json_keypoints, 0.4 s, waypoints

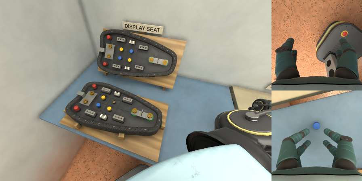R 65 -623 841, 0 0 -100, -52 85 0, 36, tips 19 -26 131, 19 26 131, -19 26 131, -19 -26 131. L 63 318 485, 0 0 -100, 48 -88 0, 112, tips 19 66 131, 19 -66 131, -19 -66 131, -19 66 131. Base. Head -29 50. Camera 117 -38 1452, 56 -31 -77, -48 -88 0
{"right": {"points": [64.8, -622.9, 961.1, 79.3, -646.9, 841.1, 50.4, -599.4, 841.0], "thumb": [18.7, -26.0, 131.1], "index": [18.6, 25.7, 131.1], "middle": [-18.6, 26.1, 130.9], "ring": [-18.6, -25.9, 131.0]}, "left": {"points": [62.9, 317.8, 605.3, 94.4, 260.0, 485.3, 31.4, 375.7, 485.3], "thumb": [18.6, 66.1, 131.0], "index": [18.6, -66.1, 131.1], "middle": [-18.6, -66.1, 131.1], "ring": [-18.6, 66.1, 131.0]}, "base": [0.0, 0.0, 0.000], "head": [-0.501, 0.872]}

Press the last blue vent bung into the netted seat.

{"right": {"points": [65.3, -622.8, 924.6, 79.9, -647.0, 804.6, 50.8, -599.1, 804.5], "thumb": [19.0, -26.5, 131.3], "index": [18.6, 25.9, 131.1], "middle": [-18.6, 26.2, 131.6], "ring": [-18.6, -25.4, 131.5]}, "left": {"points": [63.0, 317.9, 605.3, 94.3, 260.0, 485.3, 31.4, 375.7, 485.3]}}
